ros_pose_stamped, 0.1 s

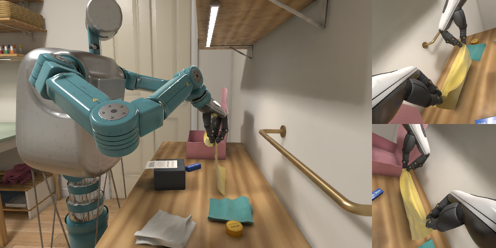R 532 -113 189, 1 1 -100, 86 50 2, 0, tips 15 38 125, 22 50 125, 4 51 125. L 533 78 190, 1 -1 -100, -86 50 -2, 0, tips 15 -37 126, 22 -49 125, 4 -50 127. Base. Camera 481 -845 378, -6 98 -19, 100 6 0
right_pose: {position: {x: 0.5322, y: -0.1130, z: 0.1895}, orientation: {x: 0.499, y: 0.867, z: 0.007, w: 0.005}}
right_gripper: {position: 0.0000}
right_thumb: {thumb_x: 0.0147, thumb_y: 0.0378, thumb_z: 0.1255}
right_index: {index_x: 0.0218, index_y: 0.0496, index_z: 0.1255}
right_middle: {middle_x: 0.0037, middle_y: 0.0511, middle_z: 0.1251}
left_pose: {position: {x: 0.5334, y: 0.0780, z: 0.1895}, orientation: {x: -0.498, y: 0.867, z: -0.008, w: 0.004}}
left_gripper: {position: 0.0000}
left_thumb: {thumb_x: 0.0150, thumb_y: -0.0369, thumb_z: 0.1260}
left_index: {index_x: 0.0220, index_y: -0.0493, index_z: 0.1253}
left_middle: {middle_x: 0.0039, middle_y: -0.0504, middle_z: 0.1265}
base: {forward: 0.0000, left: 0.0000, turn_left: 0.000}

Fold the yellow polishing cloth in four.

right_pose: {position: {x: 0.5297, y: -0.1212, z: 0.2185}, orientation: {x: 0.499, y: 0.866, z: 0.005, w: 0.004}}
right_thumb: {thumb_x: 0.0156, thumb_y: 0.0518, thumb_z: 0.1209}
right_index: {index_x: 0.0207, index_y: 0.0422, index_z: 0.1227}
right_middle: {middle_x: 0.0041, middle_y: 0.0482, middle_z: 0.1238}
left_pose: {position: {x: 0.5308, y: 0.0718, z: 0.2175}, orientation: {x: -0.499, y: 0.867, z: -0.007, w: 0.003}}
left_thumb: {thumb_x: 0.0158, thumb_y: -0.0522, thumb_z: 0.1212}
left_index: {index_x: 0.0207, index_y: -0.0422, index_z: 0.1232}
left_middle: {middle_x: 0.0044, middle_y: -0.0444, middle_z: 0.1236}
base: {forward: -0.0001, left: -0.0001, turn_left: 0.000}
